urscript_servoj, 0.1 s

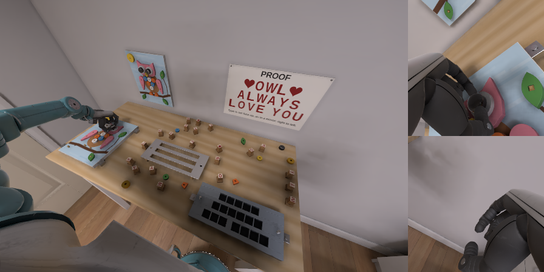R joints 82 122 -80 136 73 -47 34, 330 -473 166, 0 0 -100, 99 -17 0, 9, tips 18 29 106, 18 64 108, 7 43 74. L joints 62 81 -76 57 117 -34 -30, 465 681 32, 0 1 -100, -99 -16 0, 11, tips 18 -29 107, 18 -64 108, 6 -45 63. Torso joints 265. Base. Head 23 46. Camera 159 31 521, 64 27 -72, 39 -92 0
servoj([1.4314, 2.1253, -1.3984, 2.3722, 1.2695, -0.8264, 0.5892]) # right
rq_move(230) # right
set_thumb([0.018, 0.029, 0.106]) # right
set_index([0.018, 0.064, 0.108]) # right
set_middle([0.007, 0.043, 0.074]) # right
servoj([1.0886, 1.4219, -1.3226, 0.9901, 2.0400, -0.5950, -0.5247]) # left
rq_move(226) # left
set_thumb([0.018, -0.029, 0.107]) # left
set_index([0.018, -0.064, 0.108]) # left
set_middle([0.006, -0.045, 0.063]) # left
set_torso([0.265])
set_base([0.000, 0.000, 0.0000])
set_head([0.3982, 0.8004])

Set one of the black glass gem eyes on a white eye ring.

set_thumb([0.018, 0.030, 0.106]) # right
set_index([0.018, 0.065, 0.108]) # right
servoj([1.0898, 1.4225, -1.3225, 0.9909, 2.0390, -0.5964, -0.5239]) # left
rq_move(255) # left
set_thumb([0.019, -0.030, 0.106]) # left
set_index([0.018, -0.062, 0.107]) # left
set_head([0.3969, 0.8004])
